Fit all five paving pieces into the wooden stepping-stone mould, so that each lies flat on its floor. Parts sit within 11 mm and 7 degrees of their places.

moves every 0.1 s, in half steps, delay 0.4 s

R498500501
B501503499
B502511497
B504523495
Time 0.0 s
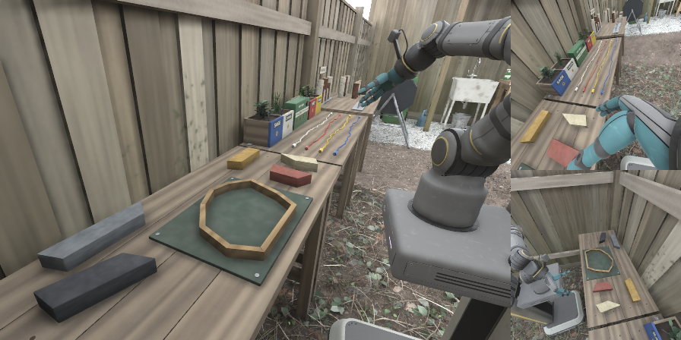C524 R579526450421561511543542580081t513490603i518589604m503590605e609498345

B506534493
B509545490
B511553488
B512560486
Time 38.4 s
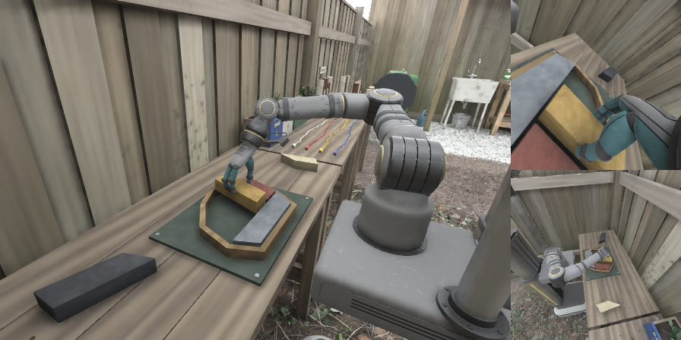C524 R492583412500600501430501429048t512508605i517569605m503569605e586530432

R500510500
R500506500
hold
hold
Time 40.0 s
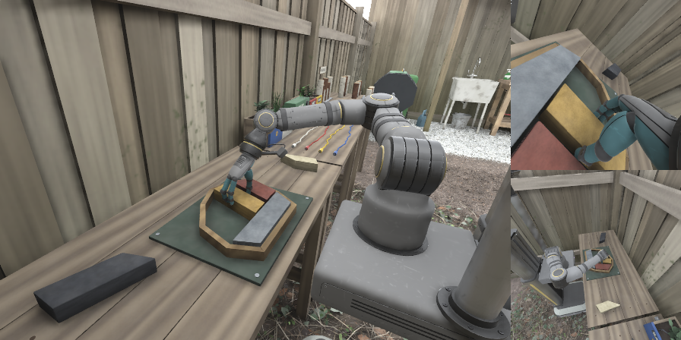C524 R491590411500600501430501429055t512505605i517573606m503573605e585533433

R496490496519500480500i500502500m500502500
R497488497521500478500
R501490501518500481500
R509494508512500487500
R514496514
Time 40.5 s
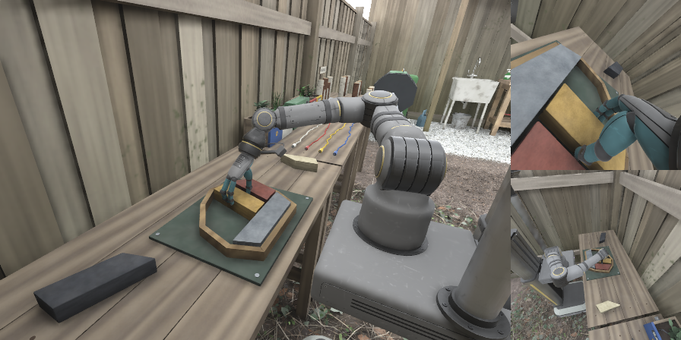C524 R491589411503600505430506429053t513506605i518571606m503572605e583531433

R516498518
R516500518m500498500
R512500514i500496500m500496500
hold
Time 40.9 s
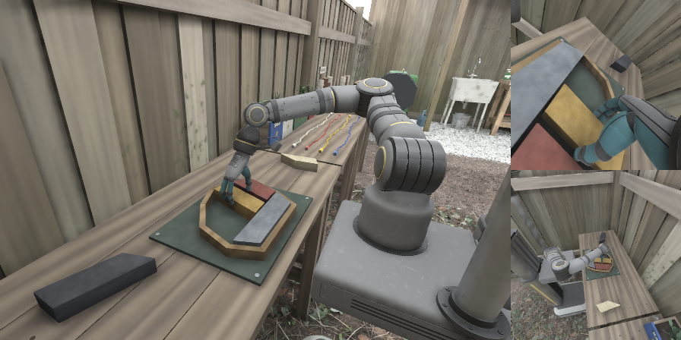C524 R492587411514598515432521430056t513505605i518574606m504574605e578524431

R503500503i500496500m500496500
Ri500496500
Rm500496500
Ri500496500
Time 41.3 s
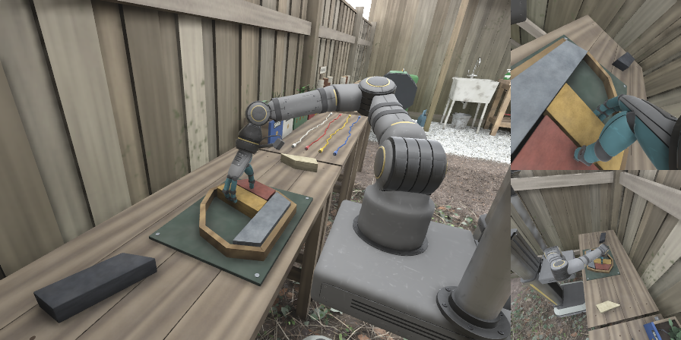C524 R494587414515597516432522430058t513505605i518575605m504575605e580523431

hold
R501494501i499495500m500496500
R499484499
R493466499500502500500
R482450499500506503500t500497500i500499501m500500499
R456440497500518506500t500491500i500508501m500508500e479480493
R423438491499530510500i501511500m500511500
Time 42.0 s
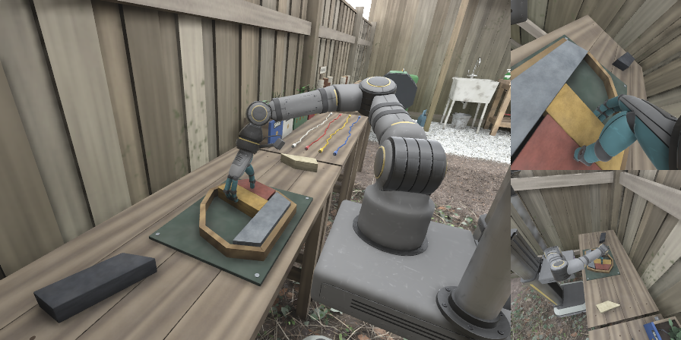C524 R494587414515597516432522430056t513505605i518574605m503574605e580523431

R388450479496544516500
R363464467493554519500i500504499
R352480453491562521500
R353490440489566523500i500501500e400464460
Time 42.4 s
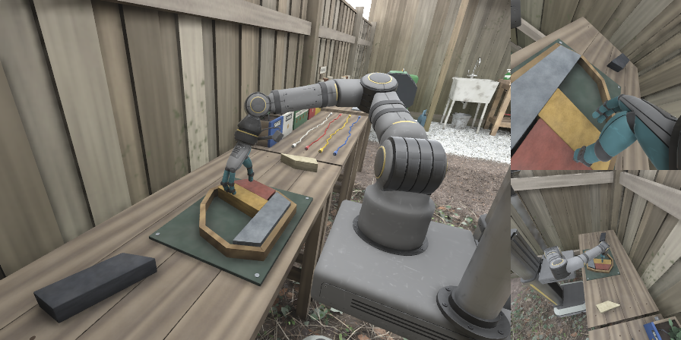C524 R491580414515598516429522433059t513502605i517574606m503574605e579520430

R361496426488566522500
R371500413489566517500
R386500400493566513500
R398498389496566510500e395452387
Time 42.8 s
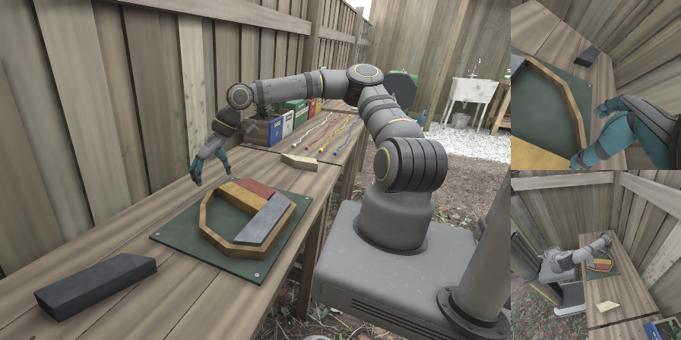C524 R471574409510599509412513455073t513496605i518582605m503582605e566515427

R415496380499566507500e402466382
R430496373500566506500e408484382
R447498367502568504500e415498383
R463502365502568504500
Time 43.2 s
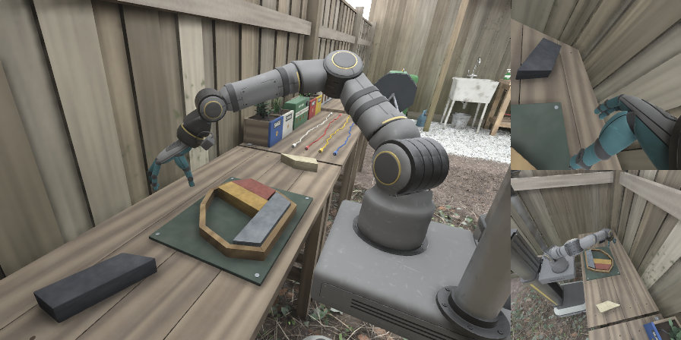C524 R451574397504600502401504486074t513496605i518582605m503582605e548508416

R478508363501566501500
R488516364501564501500
R494526376501558501500
R496534394501550501500
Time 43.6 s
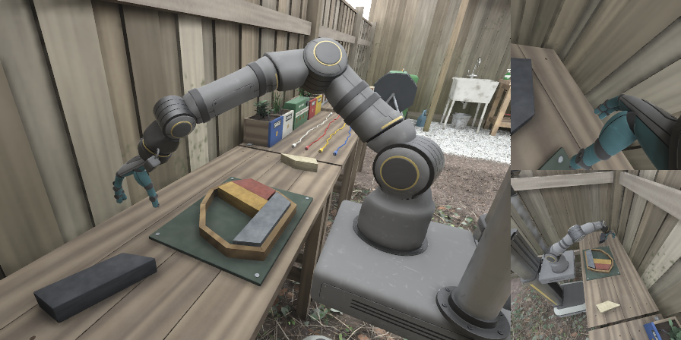C524 R437574377501600500403501524074t513496605i518582605m503582605e532504397

R493538427500534500500
R489538454500520500500
R485534478
R486528492
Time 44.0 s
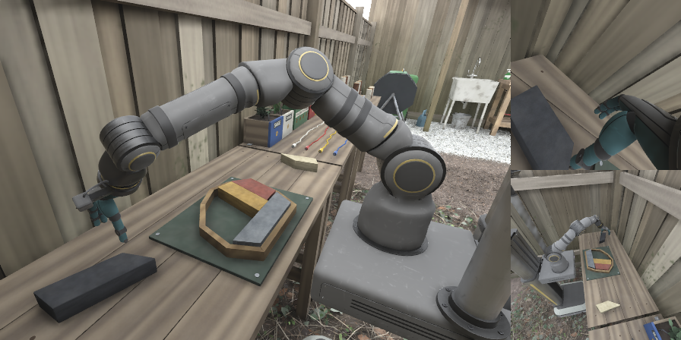C524 R433576352500600500421500562074t513496605i518582605m503582605e521509377

R490520499
R494510500
R497504500
hold
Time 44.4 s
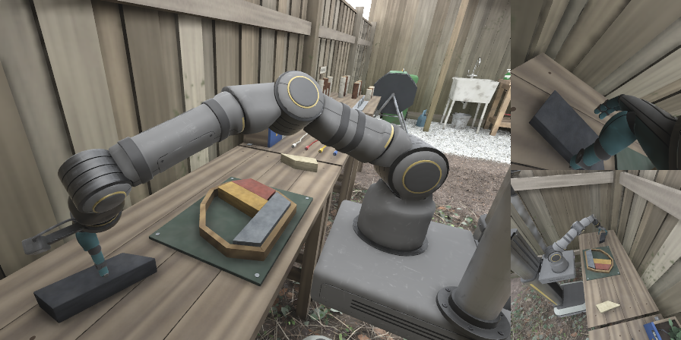C524 R431582342500600500432500573074t513496605i518582605m503582605e515518366

hold
hold
hold
hold
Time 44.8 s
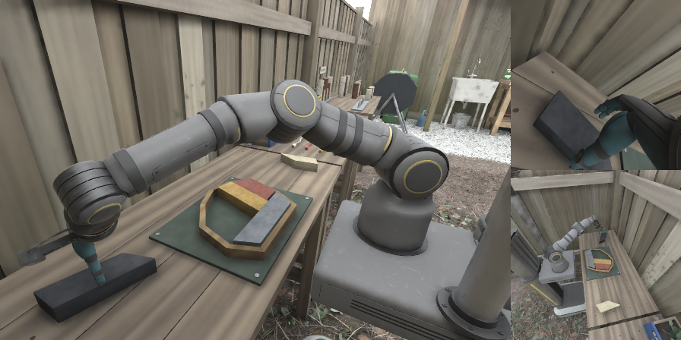C524 R430585341500600500432500573074t513496605i518582605m503582605e514520365

hold
R502498504
hold
hold
R501498501
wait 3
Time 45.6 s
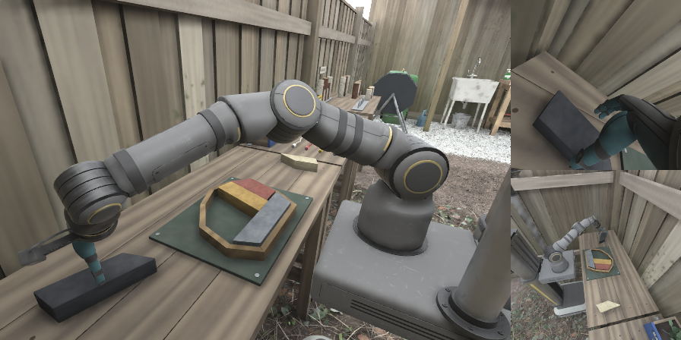C524 R430585341500600500432500573074t513496605i518582605m503582605e514520365

R499502501499502501500
R499512501
R499524501
R500530500
R500530500t500502500i500498500m500497500
R501522501t500508500i500492500m500492500
R501514501t500511500i500488500m500488500
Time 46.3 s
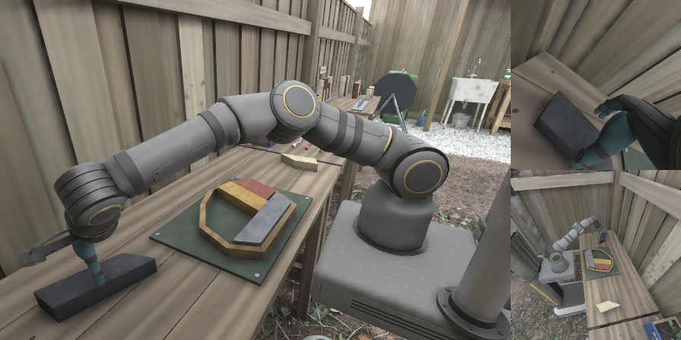C524 R430586341500600500432500574074t513496605i518582605m503582605e514521365

R500506503t500511500i500489500m500488500
Rt500510500i500489500
Rt500504500i500497500m500499500
Rt501518499i500490500m500495499
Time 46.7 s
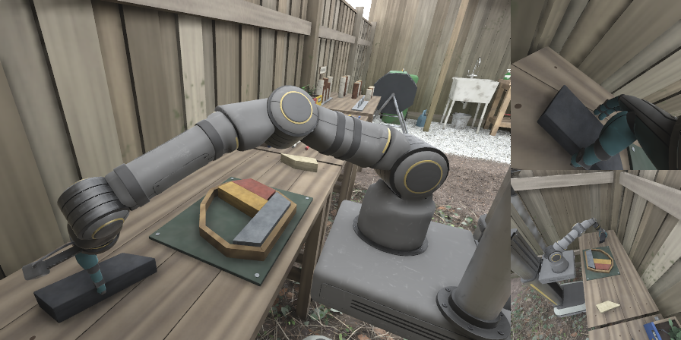C524 R430591341500600500433500574065t513500605i518578606m503577605e514523364

Rt502530495i499483498m500491498
Rt502534494i499479497m500489498
Rt502534493i499477497m500487498
Rm500486498
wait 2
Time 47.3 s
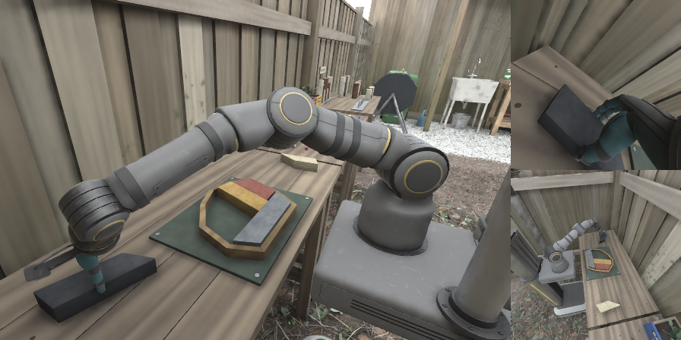C524 R429591341500600500433500574054t512506605i517572605m503573605e513523364

R501494501
R501484501e500500506
R503462503
R502436507500496500500
R503414517500486500500
R509408528500474500500
R515426548500460500500
R523448563500448500500
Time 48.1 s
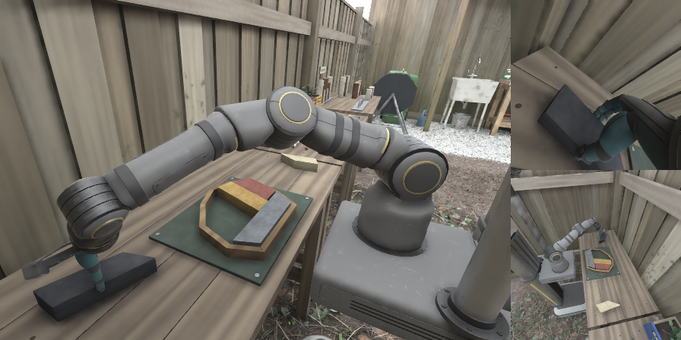C524 R429589341500600500433500574054t513506605i517572606m503573606e514523365

R532472580500438500500e556436600
R539486587500434500500e563446605
R549492591500432500500
R559494589500434500500
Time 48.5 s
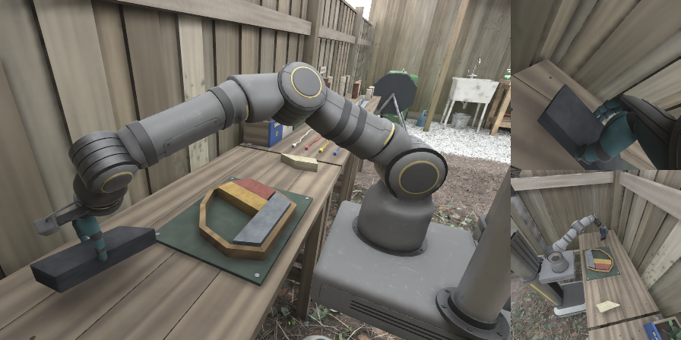C524 R430577345500600500424500565054t513506605i517572606m503573606e518514371

R570492589500434500500
R580494590499434499500e592486601
R591494593499434499500e600506612
R601494591499434499500e608532622
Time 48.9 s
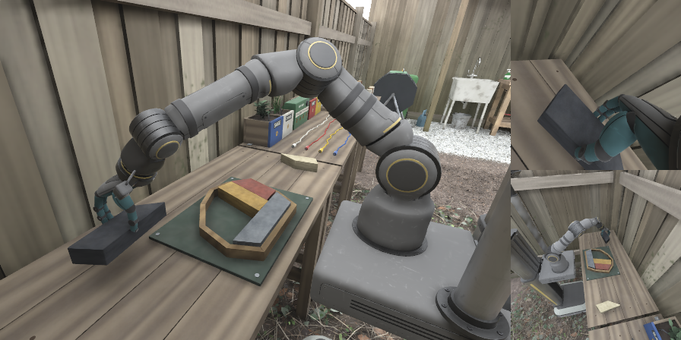C524 R437575360500600500404500529054t513506605i517572606m503573606e528504388

R613492591500434500500e619558624
R621490590500432500500e629582620
R627492587499432501500
R625494583497434500500
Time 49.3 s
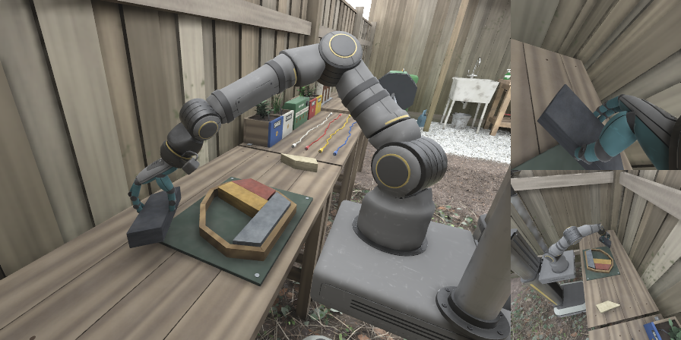C524 R450575375501600500400501491054t513506605i517572606m503573606e543500404

R613500569497440500500
R592504554499450499500
R560506535499464499500
R536504520499478499500
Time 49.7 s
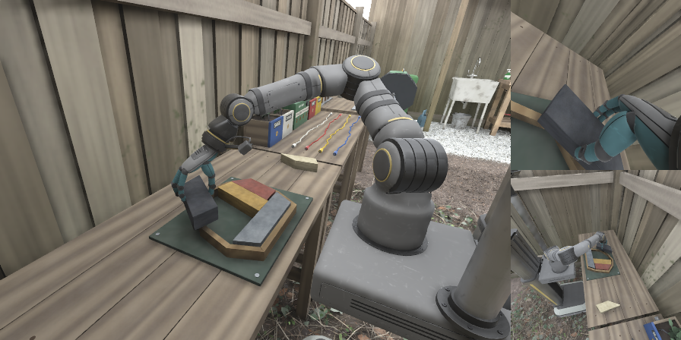C524 R470575390500600501411501454054t513506605i517572606m503573606e563511424

R516502510
hold
hold
hold
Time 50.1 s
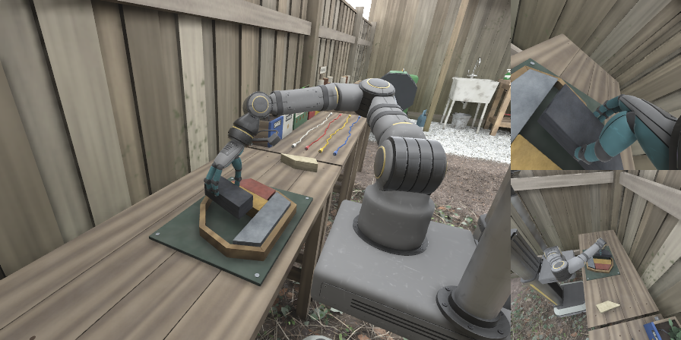C524 R484576399499600501425500433054t513506605i517572606m503572606e579524431

hold
hold
hold
R500496497
hold
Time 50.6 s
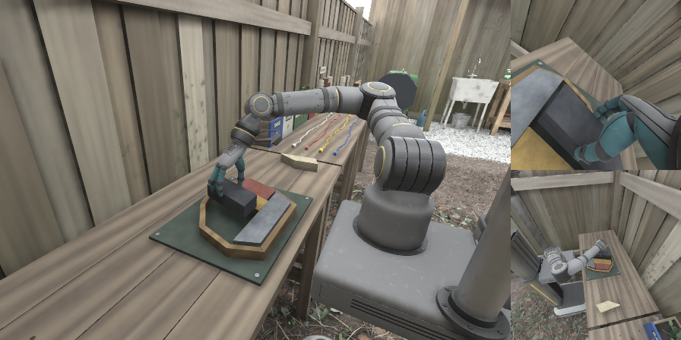C524 R486577400500600500429500430054t513506605i517572606m503572606e580526432

hold
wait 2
R500502500500498500500
R501508499501496501500
R501520499
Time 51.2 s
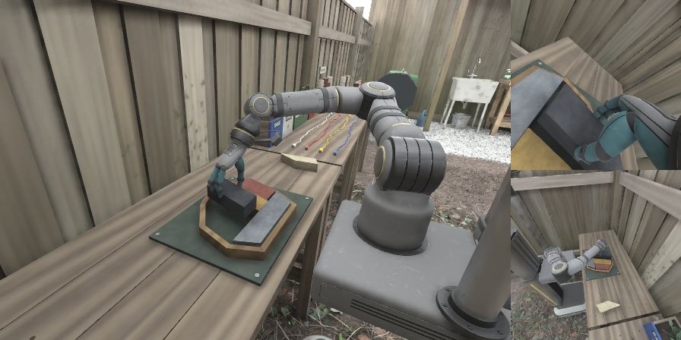C524 R486577399500600500429500430054t513506605i517572606m503572606e580526432

R500526497
R497530494500502500500e492512503
R494530492500504500500t501534492m501487497e492510503
R496528490500506500500
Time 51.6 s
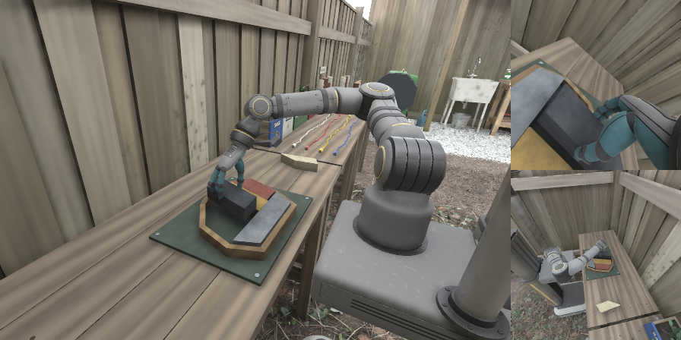C524 R486578399500600501429500429054t513506605i517572606m503572606e580527432

R497526492
R498520496
R500516497
R500510500
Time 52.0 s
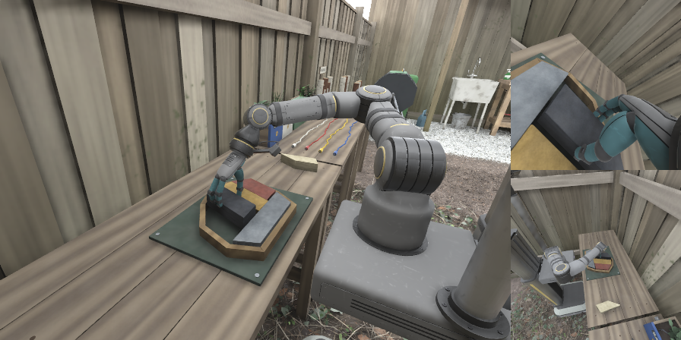C524 R485584398500600501429500430054t512506605i517572606m503572606e579529433

R500506500
hold
hold
R500500500
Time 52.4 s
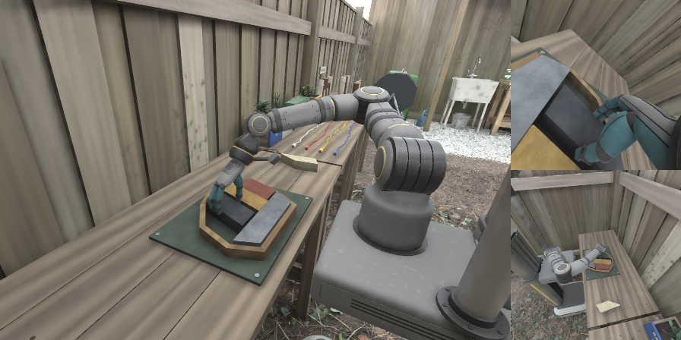C524 R485588398500600501428500431054t512506605i517572606m504573605e578529433

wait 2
R500502500t501518498i500489499m500494499
Rt501500500i500501500m500500501
Rt500499500m500501500
Rt500499500i500502500m500502500
Rt500499500i500502500m500502500
Rt500499500i500503500m500503500
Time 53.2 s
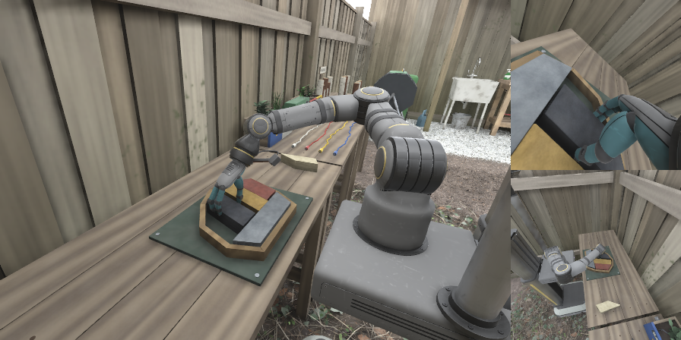C524 R485589398499600501428500431055t512504604i518571606m504572605e578530433

Rt500498500i500502500m500502500
Ri499500500m500499500
R500498500503500497500t500497500i500498500m500499500
R499496499508500491500
R497494497514500486500t500496500
R496490496519500480500
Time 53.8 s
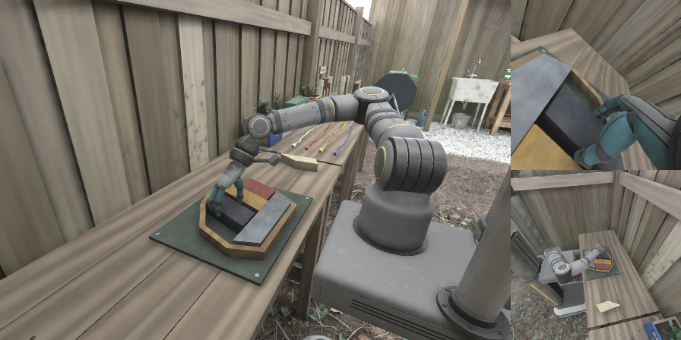C524 R485589397500600501428500431060t512503604i518575606m503576605e578529433

R499490499521500478500t501496499
R500490503518500481500t501501500
R506494508512500487500t501510501i500496500m500497500
R512496514t501518500i500490499m500494499
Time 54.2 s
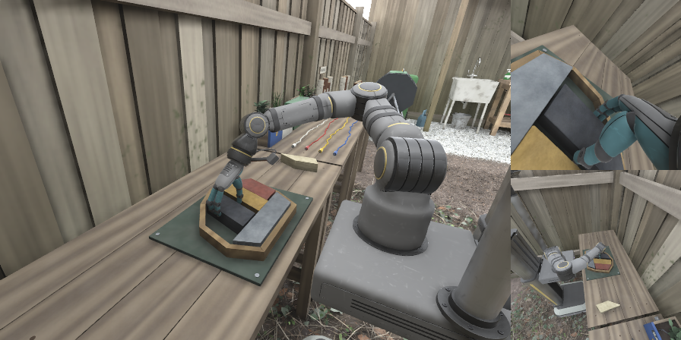C524 R485589397505600506428508431060t512502604i517574606m503575605e575527432

R515498517503498497500t501519499i500487499m500493499
R515498517t500496500i500501500m500500499
R510498512t500490500m500503500
Ri500505500m500504500
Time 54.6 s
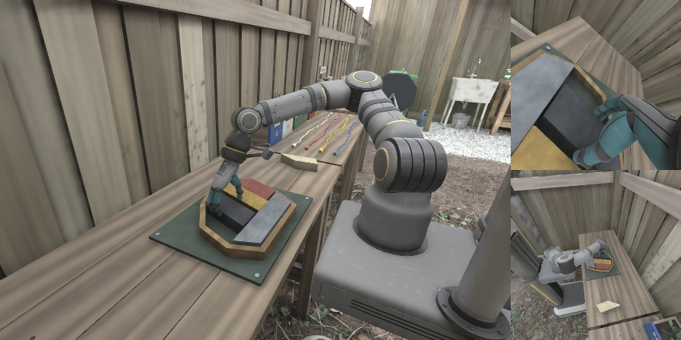C524 R485587398515598516430521432058t512504605i518575605m503575606e569520430

R504500504i500502500
Rm500500501
hold
Ri500499500m500498501
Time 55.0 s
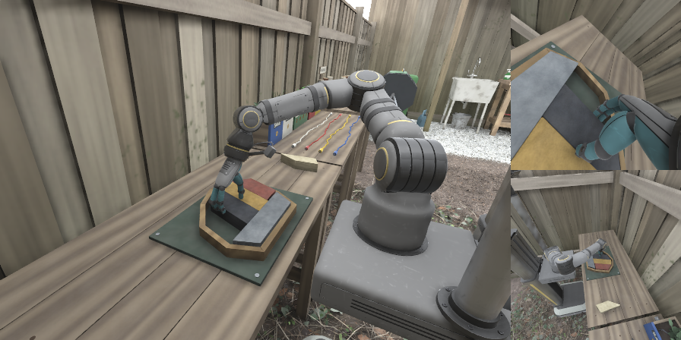C524 R487587400515597517430523432053t513509605i518574605m503575605e571519429

Ri500498500
R499494499i500497500m500497500
R499486499m500497500
R499468501500502503500i500497500m500496499e507496498
R500452508500506506500t500496500i500501500m500501499e520490497
R503440523502516513500i500503500e542484493
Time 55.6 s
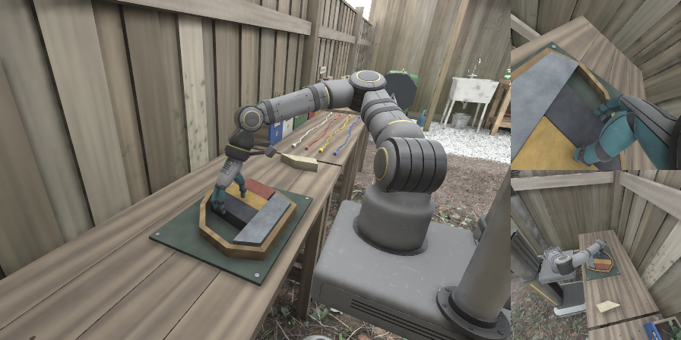C524 R488587400515597516430522432060t513504605i518577605m503577606e571520430

R507438537503526523500m500504500
R511450552504538537500
R517464563504546551500i500501500m500502500
R522482570503552561500
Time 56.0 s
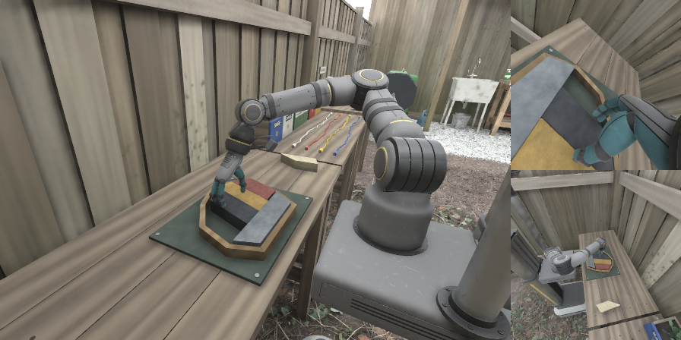C524 R487583400514598516429522433058t513504605i518575605m504574605e573519429

R523492572502552562500
R521498562498546554500e586470444
R520500552498538542500e550454442
R515500545498534531500e526454450
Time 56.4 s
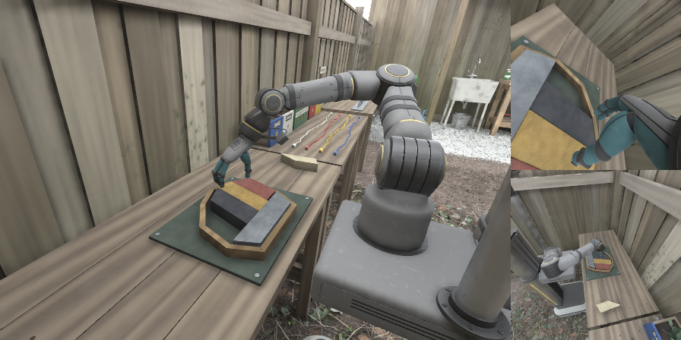C524 R489574409496598517413505451066t513500605i518578605m503578605e586515427

R518502545496534524500e535500478
R522502552492540520500
R527500564491548519500
R529496574489556517500
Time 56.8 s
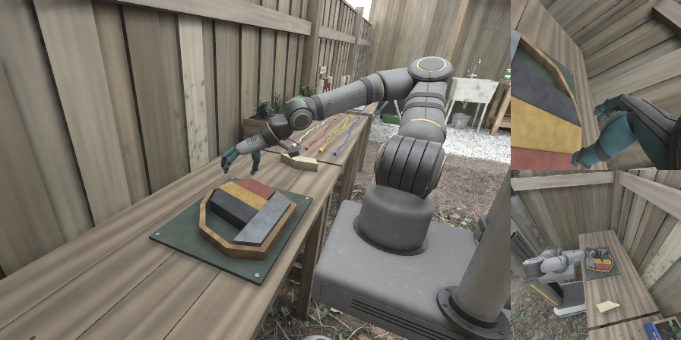C524 R491573420472593522406477476066t513500605i518578605m503579605e602511418

R532498574489558514500
R533498573489558512500
R537500571489558509500
R541500570490556510500
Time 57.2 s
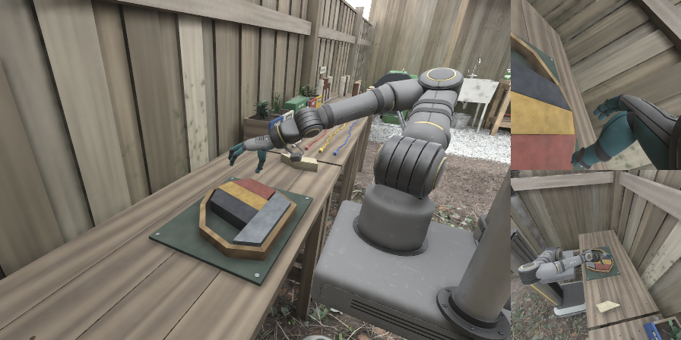C524 R495574427467591524406467495066t513500605i518578605m503579605e610516417

R544500570489556512500
R546500568489556512500
R547500567489556512500
R551500565492558512500
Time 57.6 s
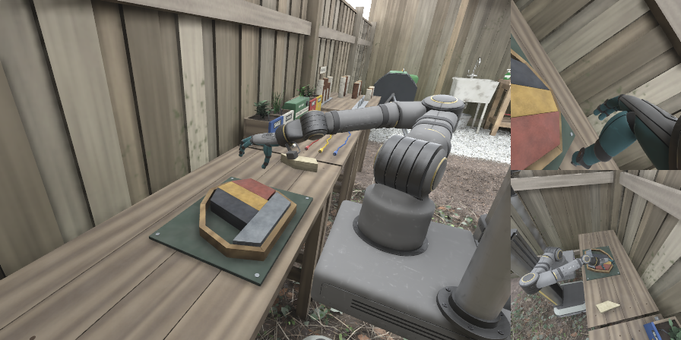C524 R501573441469591529414460532066t513500605i518578605m503579605e617531418

R552500564492558512500
R555500561492558512500
R558500561490556513500
R561498558493556513500
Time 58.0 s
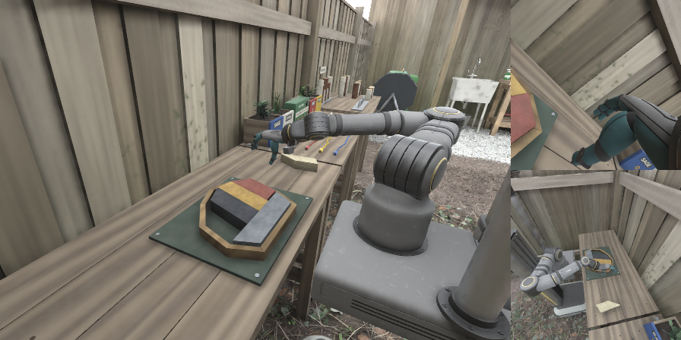C524 R509573453473591533432458560066t513500605i518578605m503579605e619538417

R564498558493556513500
R565500556493556513500
R566502555493556513500
R569502552495556514500
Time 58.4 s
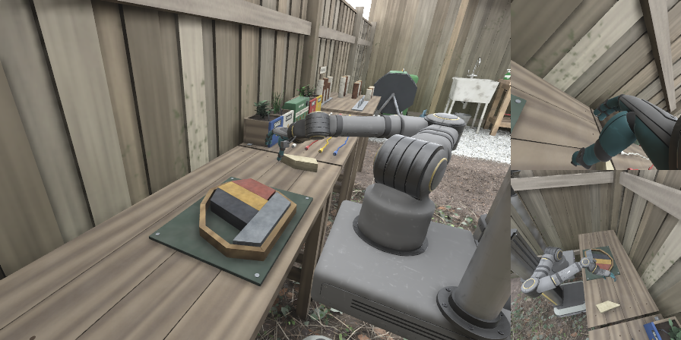C524 R519573463478591536459458581066t513500605i518578605m503579605e620542417

R572506549493558513500
R573512548490558513500
R569522549483554509500
R559530548475546503500e482514516
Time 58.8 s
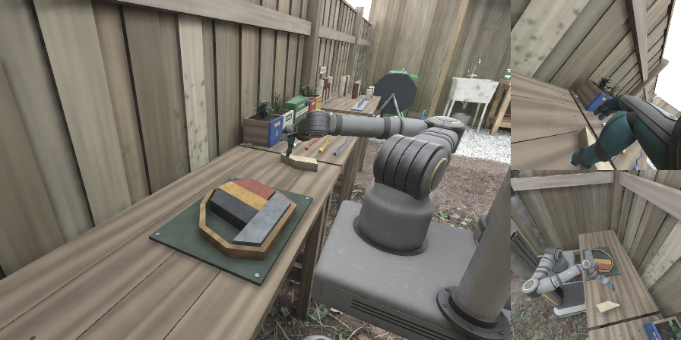C524 R529573471482591538486459590066t513500605i518578605m503579605e621544417

R545536546465536497500
R525538540456524491500
R509534534454514490500
R499530527454506490500
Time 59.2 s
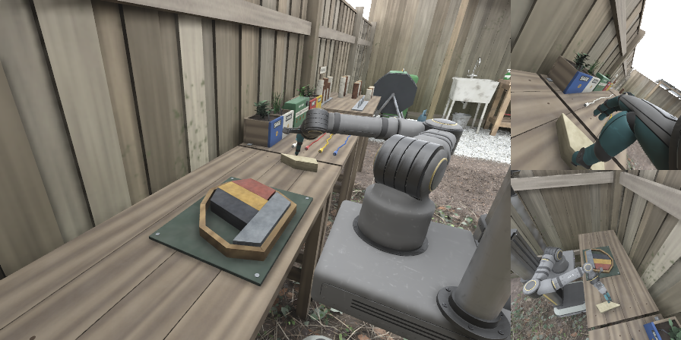C524 R542576481489592537523466591066t513500605i518578605m503579605e620546417

R496522521464502491500
R496514513476500494500
R496506507487500496500
R499502501
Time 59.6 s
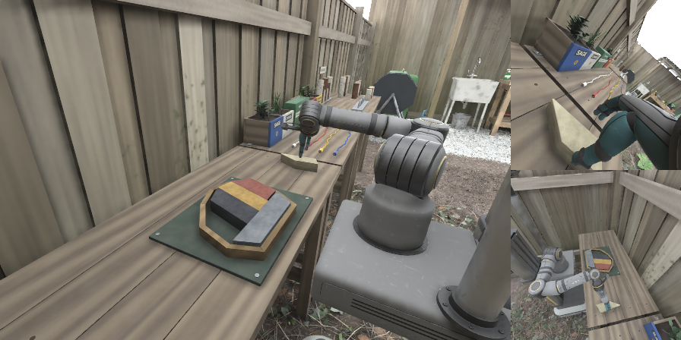C524 R547582487497599515535487593066t513500605i518578605m503579605e615547422

hold
hold
hold
hold
